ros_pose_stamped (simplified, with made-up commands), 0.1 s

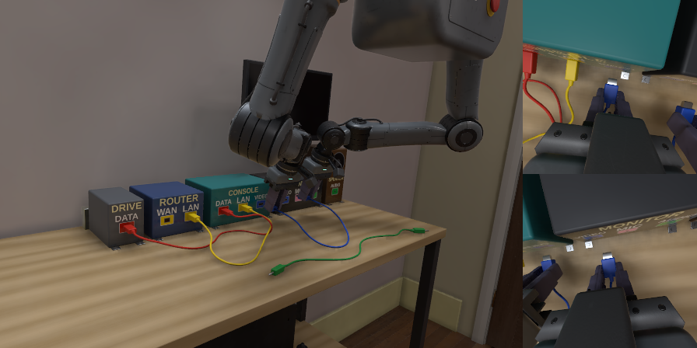R 369 -115 74, 34 1 -94, 0 -100 -1, 22. L 385 11 54, 34 0 -94, 0 -100 0, 22. Base. Camera -369 741 347, 73 -66 -19, -66 -75 6
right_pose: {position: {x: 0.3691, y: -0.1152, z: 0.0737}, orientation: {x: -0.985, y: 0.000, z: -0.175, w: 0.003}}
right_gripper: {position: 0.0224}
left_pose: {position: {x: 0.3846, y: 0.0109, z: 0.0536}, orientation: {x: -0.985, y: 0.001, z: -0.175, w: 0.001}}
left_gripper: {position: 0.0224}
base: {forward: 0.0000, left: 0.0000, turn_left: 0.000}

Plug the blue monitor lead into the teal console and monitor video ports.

right_pose: {position: {x: 0.3691, y: -0.1153, z: 0.0738}, orientation: {x: -0.985, y: 0.000, z: -0.175, w: 0.002}}
right_gripper: {position: 0.0000}
left_pose: {position: {x: 0.3954, y: 0.0101, z: 0.0541}, orientation: {x: -0.984, y: 0.000, z: -0.177, w: 0.000}}
left_gripper: {position: 0.0000}
base: {forward: -0.0001, left: 0.0000, turn_left: 0.000}
